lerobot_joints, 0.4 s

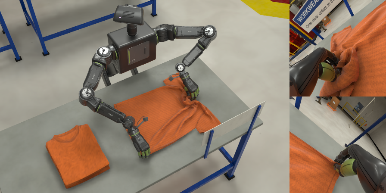R joints 81 48 -96 82 47 -37 52, 651 -269 32, 21 2 -98, 97 9 21, 0, tips 16 44 122, 20 57 126, 4 56 125, -12 51 122, -28 53 109. L joints 108 49 -140 135 -160 71 -61, 427 215 24, 19 3 -98, -97 -14 -19, 2, tips 16 -43 120, 21 -59 124, 4 -61 124, -13 -60 122, -28 -62 109. Torso joints 353. Base. Camera 1496 -744 1721, -56 31 -77, 50 86 -1
{"right_j1.pos": 80.7, "right_j2.pos": 48.2, "right_j3.pos": -96.1, "right_j4.pos": 82.2, "right_j5.pos": 47.1, "right_j6.pos": -37.3, "right_j7.pos": 52.5, "right_grip.pos": 0, "right_thumb_x.pos": 16.5, "right_thumb_y.pos": 43.8, "right_thumb_z.pos": 122.2, "right_index_x.pos": 20.5, "right_index_y.pos": 57.3, "right_index_z.pos": 125.7, "right_middle_x.pos": 4.3, "right_middle_y.pos": 55.8, "right_middle_z.pos": 125.0, "right_ring_x.pos": -12.5, "right_ring_y.pos": 51.1, "right_ring_z.pos": 121.8, "right_little_x.pos": -27.7, "right_little_y.pos": 52.9, "right_little_z.pos": 109.5, "left_j1.pos": 108.0, "left_j2.pos": 48.8, "left_j3.pos": -140.2, "left_j4.pos": 135.2, "left_j5.pos": -160.4, "left_j6.pos": 71.4, "left_j7.pos": -61.0, "left_grip.pos": 2, "left_thumb_x.pos": 16.3, "left_thumb_y.pos": -43.2, "left_thumb_z.pos": 120.3, "left_index_x.pos": 21.0, "left_index_y.pos": -59.0, "left_index_z.pos": 123.6, "left_middle_x.pos": 4.0, "left_middle_y.pos": -60.6, "left_middle_z.pos": 123.9, "left_ring_x.pos": -12.7, "left_ring_y.pos": -60.0, "left_ring_z.pos": 122.0, "left_little_x.pos": -28.0, "left_little_y.pos": -61.7, "left_little_z.pos": 109.5, "t1.pos": 353.3, "forward.pos": 0.0, "left.pos": 0.0, "turn_left.pos": 0.0}

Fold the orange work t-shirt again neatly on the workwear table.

{"right_j1.pos": 80.8, "right_j2.pos": 48.3, "right_j3.pos": -96.1, "right_j4.pos": 82.3, "right_j5.pos": 47.2, "right_j6.pos": -37.3, "right_j7.pos": 52.4, "right_grip.pos": 0, "right_thumb_x.pos": 17.6, "right_thumb_y.pos": 59.5, "right_thumb_z.pos": 115.0, "right_index_x.pos": 19.9, "right_index_y.pos": 44.2, "right_index_z.pos": 120.6, "right_middle_x.pos": 4.0, "right_middle_y.pos": 51.2, "right_middle_z.pos": 122.8, "right_ring_x.pos": -12.5, "right_ring_y.pos": 51.8, "right_ring_z.pos": 121.8, "right_little_x.pos": -27.5, "right_little_y.pos": 53.6, "right_little_z.pos": 109.5, "left_j1.pos": 105.9, "left_j2.pos": 50.8, "left_j3.pos": -136.3, "left_j4.pos": 134.4, "left_j5.pos": -158.1, "left_j6.pos": 71.0, "left_j7.pos": -65.1, "left_grip.pos": 0, "left_thumb_x.pos": 17.0, "left_thumb_y.pos": -50.2, "left_thumb_z.pos": 118.4, "left_index_x.pos": 20.2, "left_index_y.pos": -52.8, "left_index_z.pos": 121.4, "left_middle_x.pos": 4.0, "left_middle_y.pos": -56.8, "left_middle_z.pos": 123.7, "left_ring_x.pos": -12.6, "left_ring_y.pos": -57.7, "left_ring_z.pos": 122.0, "left_little_x.pos": -27.0, "left_little_y.pos": -59.0, "left_little_z.pos": 109.5, "t1.pos": 352.8, "forward.pos": 0.1, "left.pos": 0.0, "turn_left.pos": 0.0}
